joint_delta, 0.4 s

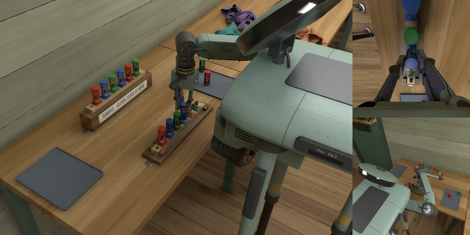R joints 101 109 -63 133 -58 96 -52, 492 -143 111, 0 0 -100, 100 0 0, 25. Torso joints 553. Base. Camera -26 730 882, 41 -65 -63, -84 -54 1

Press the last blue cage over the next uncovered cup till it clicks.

R500494487509487492503491 B500500500
